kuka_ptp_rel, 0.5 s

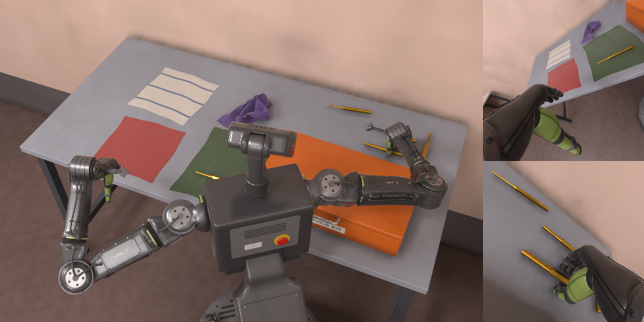R joints 119 106 -127 100 55 -54 46, 362 -619 15, 1 0 -100, 78 -63 1, 35, tips 15 22 125, 21 72 126, 4 71 125, -13 72 122, -27 73 109. L joints 121 111 -80 129 106 -89 1, 269 400 233, 0 0 -100, -94 35 0, 96, tips 15 12 123, 21 -106 124, 4 -106 125, -13 -107 122, -28 -104 102. Torso joints 338. Base. Camera -917 248 1562, 66 -15 -74, -24 -97 -2

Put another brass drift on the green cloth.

R: GRIP(20.6)
R: SET_thumb({thumb_x 0.7, thumb_y 8.0, thumb_z 0.1})
R: SET_index({index_x -0.9, index_y -10.5, index_z 0.4})
R: SET_middle({middle_x 0.0, middle_y -7.3, middle_z 0.6})
R: SET_ring({ring_x 0.0, ring_y -7.3, ring_z 0.1})
R: SET_little({little_x 0.4, little_y -6.6, little_z -0.4})
